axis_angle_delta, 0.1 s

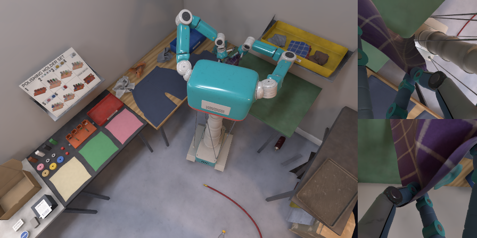R 521 -40 1075, 36 24 -90, 63 65 43, 0, tips 0 -4 124, 75 0 122, 0 4 127, -75 0 122. L 309 51 1141, -12 -27 -95, -29 -91 30, 0, tips 0 -2 122, 83 0 119, 0 -8 128, -85 0 117. Base. Camera -792 -85 2350, 40 22 -89, 35 -93 -8

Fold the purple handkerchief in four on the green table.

right position: 0.6 0.2 0.7; rotation: -0.56 -0.39 0.73 5.4; thumb: 0.0 1.9 -1.3; index: 0.1 0.0 0.0; middle: 0.0 -3.1 -2.0; ring: 0.0 0.0 0.0
left position: 0.1 0.1 -0.4; rotation: 0.50 -0.87 -0.02 1.1; thumb: 0.0 -1.3 -0.9; index: 0.1 0.0 0.0; middle: 0.0 2.9 -1.8; ring: 0.0 0.0 0.0
base: 0.0 0.0 0.0
